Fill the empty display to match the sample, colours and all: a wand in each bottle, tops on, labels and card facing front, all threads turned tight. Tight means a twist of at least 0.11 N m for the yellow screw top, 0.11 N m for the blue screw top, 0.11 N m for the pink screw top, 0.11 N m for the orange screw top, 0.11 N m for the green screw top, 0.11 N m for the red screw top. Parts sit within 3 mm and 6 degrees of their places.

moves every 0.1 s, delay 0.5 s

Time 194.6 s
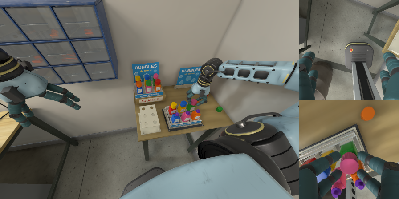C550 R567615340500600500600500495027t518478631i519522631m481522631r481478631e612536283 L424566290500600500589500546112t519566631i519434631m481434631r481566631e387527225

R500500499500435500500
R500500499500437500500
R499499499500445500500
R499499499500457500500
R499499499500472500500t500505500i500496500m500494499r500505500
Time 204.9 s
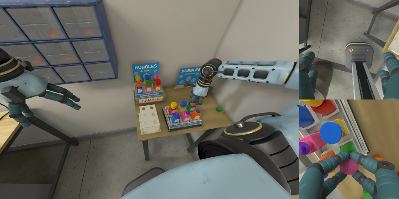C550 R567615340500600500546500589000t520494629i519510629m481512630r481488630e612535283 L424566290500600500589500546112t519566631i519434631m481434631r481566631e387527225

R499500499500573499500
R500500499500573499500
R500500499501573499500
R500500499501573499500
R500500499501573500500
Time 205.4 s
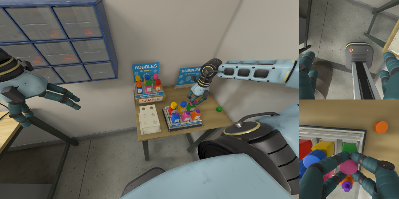C550 R567615340500600499600500505000t520494629i519510629m481512630r481488630e611533284 L424566290500600500589500546112t519566631i519434631m481434631r481566631e387527225

R500500498500573500500
R500500499500573500500
R500500499500573500500
R500500499500573499500
R500500499500573499500
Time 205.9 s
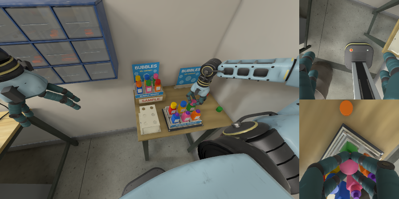C550 R567615340501600500555499416000t520494629i519510629m481512630r481488630e610532284 L424566290500600500589500546112t519566631i519434631m481434631r481566631e387527225

R500500499500570500500
R500500499500564500500
R500500498500556500500
R500500499500550500500
R500500499500545500500
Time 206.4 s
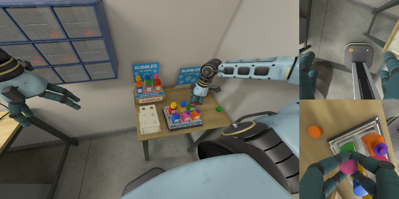C550 R567615340500600500456500410000t520494629i519510629m481512630r481488630e609529284 L424566290500600500589500546112t519566631i519434631m481434631r481566631e387527225

R500500499500541500500
R500500499500538500500
R499500499500536500500
R499500499500529500500
R500499499500491500500
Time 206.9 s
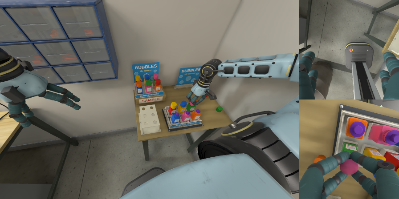C550 R567616340500600500404500474000t520493629i519509629m481511630r481490630e608527285 L424566290500600500589500546112t519566631i519434631m481434631r481566631e387527225

hold
hold
hold
hold
R500499498500495500500t499505497i500491495m500488494r500510495
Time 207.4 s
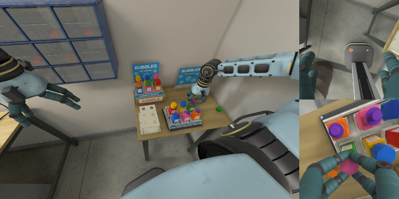C550 R567616340500600500402500521000t520493630i519507629m481511630r481493629e607526285 L424566290500600500589500546112t519566631i519434631m481434631r481566631e387527225

R500499499500489500500t499498500i500499499m500496498r500502499
R500499499500484500500t499489501i500508501m500507500r500492501
R500499499500482500500t499486502i500512502m500511501r500489502
R500499498500481500500t499486502i500513503m500512502r500488502
R499499498500481500500t499493501i500511502m500510501r500492501
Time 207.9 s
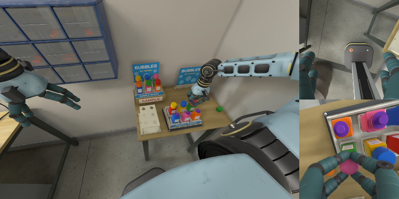C550 R567616340500600500400500502000t520494629i519508629m481510630r481491629e608526285 L424566290500600500589500546112t519566631i519434631m481434631r481566631e387527225

R499500498500481500500t499498500i500508501m500509501r500497500
R500498499501482500500i500502500m500503500
R500490499501486500500t500501500i500498500m500499500
R501480500500489500500t500499500i500499500m500499500r500498500
R504473503500483500500
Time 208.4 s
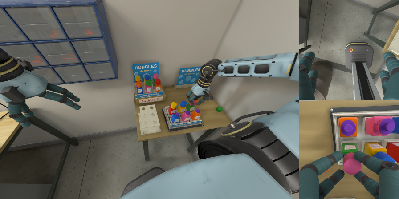C550 R567616340500600499402500480025t519479631i519520631m481519631r481480631e608527285 L424566290500600500589500546112t519566631i519434631m481434631r481566631e387527225

R509472509500471500500
R514480514500455500500t500499500
R517490519500444500500
R519500521500437500500
R520505522501435500500
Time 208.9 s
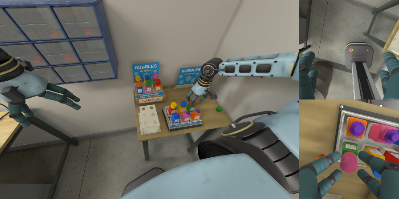C550 R567612340500600500409500459029t519478631i519523631m481523631r481478631e608525283 L424566290500600500589500546112t519566631i519434631m481434631r481566631e387527225

R521510522501434500500
R521513522501434500500
R520521521501435500500
R520528521501437500500
R517539518501445499500
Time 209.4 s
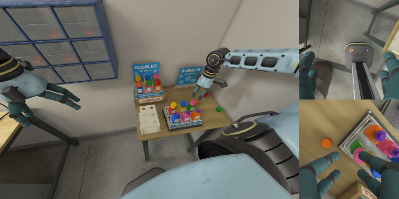C550 R573606347499600499455499411030t519477631i519523631m481523631r481477631e610530284 L424566290500600500589500546112t519566631i519434631m481434631r481566631e387527225

R514545514502455499500
R508543508502471499500
R504534503502484500500
R501521500
hold
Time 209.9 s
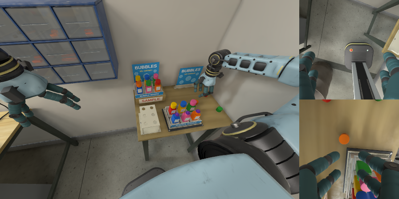C550 R582614357499600499544499410030t519477631i519523631m481523631r481477631e610541289 L424566290500600500589500546112t519566631i519434631m481434631r481566631e387527225

hold
R500500499500500499500
hold
hold
hold
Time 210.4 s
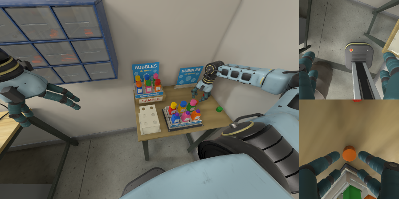C550 R585629360499600500571500430030t519477631i519523631m481523631r481477631e610549291 L424566290500600500589500546112t519566631i519434631m481434631r481566631e387527225

R500504499t500502499i500496499m500497499r500503499
R500510499t500506499i500490498m500491498r500509498
R500516499501500500500t500501500i500497499m500498500r500503500
R500518499t500505499i500492498m500492498r500508498
R500518499t500501500i500498500m500498500r500501500
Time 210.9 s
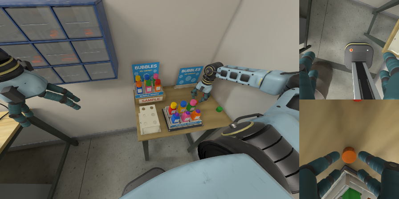C550 R585629360500600500571500430030t519477631i519523631m481523631r481477631e610549292 L424566290500600500589500546112t519566631i519434631m481434631r481566631e387527225

R500515499t500505499i500492498m500493498r500507498
R500510499t500503501i500498501m500499501r500502501
Ri500498501m500499501
Rt500503501i500504502m500504502r500496502
Rt500504500r500496501
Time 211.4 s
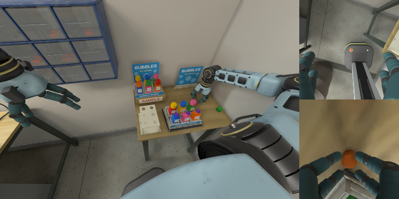C550 R585635360500600500571500430017t519482630i519515630m481515630r481484630e609553292 L424566290500600500589500546112t519566631i519434631m481434631r481566631e387527225

Rt500505500
Rt500503499i500492498m500493498r500508498
Rt500506497i500484495m500485495r500516495
R500497498t500509495i500480491m500481492r500520492
R500490498t500507496i500488495m500487495r500513495
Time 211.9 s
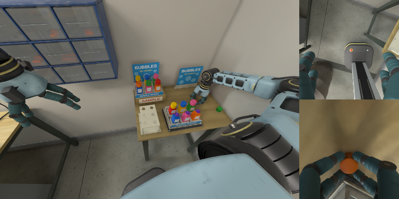C550 R585638360500600500571500430012t519487631i519515631m481516631r481483631e609555293 L424566290500600500589500546112t519566631i519434631m481434631r481566631e387527225

R499479498500499500500t500506498i500493497m500492497r500509497
R496462496500494500500
R493448493500486500500t499505498
R486440487500472500500t499506498i500491497m500490497r500511496
R479438480500458500500t499507497i500489495m500489495r500512494
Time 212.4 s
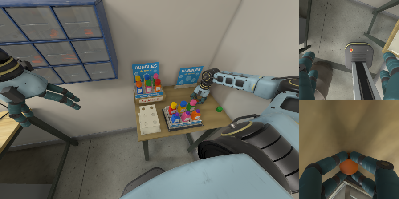C550 R585637360500600500571500430002t519491629i519509629m481511630r481489630e609554293 L424566290500600500589500546112t519566631i519434631m481434631r481566631e387527225

R472446474499446500500t499508497i500487494m500486494r500514494
R469456471499438500500t499508496i500486493r500514493
R467467470499435501500i500485493m500485493
R467476469499433501500r500514494
R467482469499433501500
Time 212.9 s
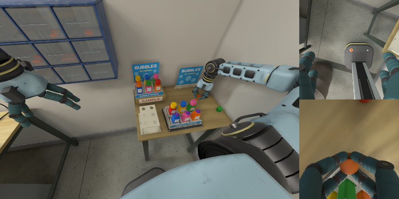C550 R581618357500600501587500450002t519491630i519510630m481511630r481489630e610541289 L424566290500600500589500546112t519566631i519434631m481434631r481566631e387527225

R467486469499433500500
R467489469499433500500
R467490470499433500500
R467491469499433500500
R467491470499433501500
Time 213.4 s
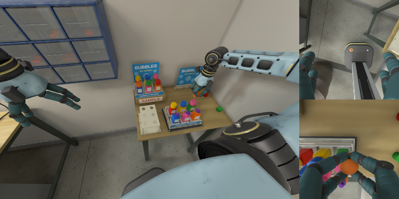C550 R568605346500600501593500537001t519492629i519509630m481511630r481489630e611533283 L424566290500600500589500546112t519566631i519434631m481434631r481566631e387527225

R466491469499433501500
R467494470499434501500
R469503472499438500500
R473513475500446500500t499508497i500486494r500515493
R481521482500462500500
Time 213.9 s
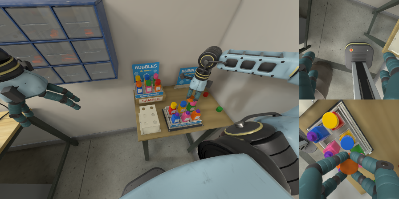C550 R555601334500600500525500597001t519492629i519509630m481511630r481489630e612534283 L424566290500600500589500546112t519566631i519434631m481434631r481566631e387527225

R489523489500478501500
R495516495499490501500
Rt499505499i501491497m501491497r501510496
R499502498
Rt499505498i501491496
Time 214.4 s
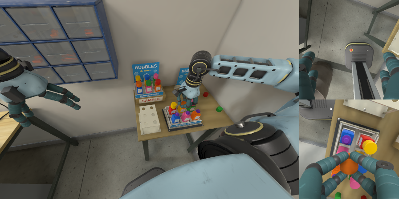C550 R543603323501600500446500584001t519491629i519509630m481511630r481489630e611542288 L424566290500600500589500546112t519566631i519434631m481434631r481566631e387527225

Ri501491496r501510496
Rt499503498i501492496m501491496r501509496
R500500498i501493497m501492497r501508497
R498501497501500500500i501492497m501492497r501508497
R497502496t499505498i501491496m501491496r501510496
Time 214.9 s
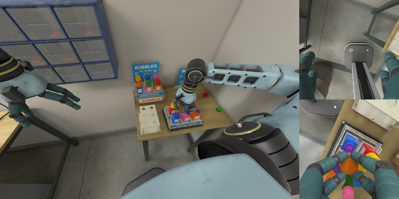C550 R542607322500600499438501579002t519491630i519510631m481511631r481489630e611544289 L424566290500600500589500546112t519566631i519434631m481434631r481566631e387527225

R496503495i501491496m501490496r501510496
R496503495501500500500i501491496m501490496r501510496
R496503495i501491496m501490496r501510496
R495503495501500500500
R495503495501500500500
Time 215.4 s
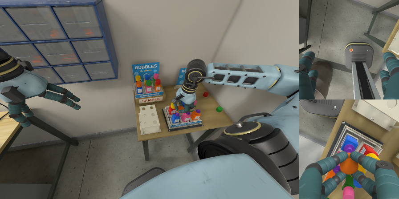C550 R542608321500600500438500579003t519491630i519509630m481511631r481489630e611544290 L424566290500600500589500546112t519566631i519434631m481434631r481566631e387527225

R496504496
R498504497
R499505498501500500500
R500506498
R500506499
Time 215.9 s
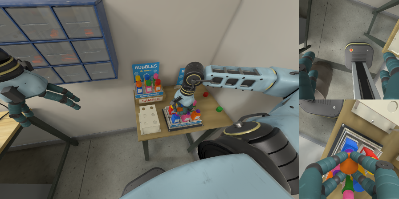C550 R540609320500600501438499579002t519491630i519509630m481511630r481489630e610547291 L424566290500600500589500546112t519566631i519434631m481434631r481566631e387527225

R500506499
R500506499
R500506499
R500506499
R500506499
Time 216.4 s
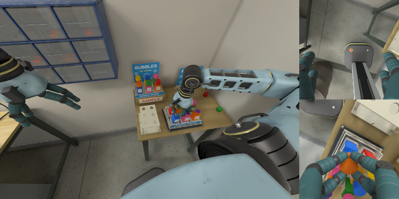C550 R539611319500600502438499579002t519491630i519509630m481511630r481489630e610548291 L424566290500600500589500546112t519566631i519434631m481434631r481566631e387527225

R500505499i501491496m501490496r501511495
hold
R500499499t499506498i501490496m501489496r501512495
Rt499507497i501489494m501488494r501513494
Rm501488494r501513494
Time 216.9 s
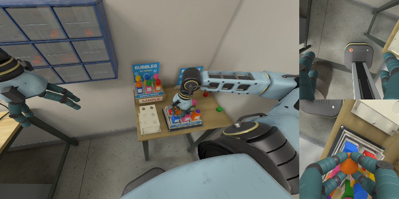C550 R539614320500600502438499579002t519491630i519509630m481511630r481489630e610549292 L424566290500600500589500546112t519566631i519434631m481434631r481566631e387527225

Rm501488494r501513494
Ri501489495m501488495r501513494
hold
R501500498500501500500t499505498i501491496m501490496r501511495
R501500498500517501500i501491497r501510496
R501500498500539501500i501491497m501490496r501510496
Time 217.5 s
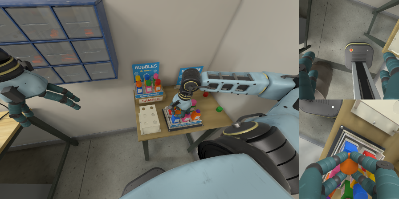C550 R539614320500600502438499579002t519491630i519509630m481511630r481489630e610549292 L424566290500600500589500546112t519566631i519434631m481434631r481566631e387527225

R500501499500558501500i501491497m501490496r501510496
R500501499500568501500i501489495m501489495r501512495
R500500499500571501500t499507497i501488494m501487494r501514493
R500500499500573501500t499508497i501486493m501485493r501515493
R500500499500573501500i501486493m501485493r501515493
